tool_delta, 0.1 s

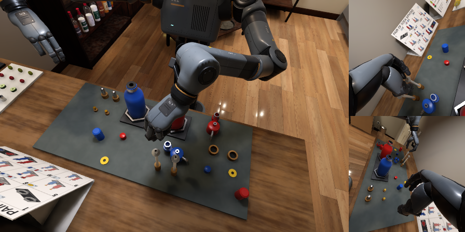R -399 397 513, 0 100 0, 68 0 -73, 54, tips 17 11 124, 27 82 125, 6 82 125, -13 41 66. L -23 459 256, 0 100 1, 78 0 63, 23, tips 17 -27 123, 25 -67 124, 6 -66 124, -13 -40 66. Base. Camera 704, 3 83 55, 100 -4 0

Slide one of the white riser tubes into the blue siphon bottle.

R500500500500500500501t500500500i500501500r500500500 L485477507500500491498t500500500i500501500m500500500r500500500 B500500500
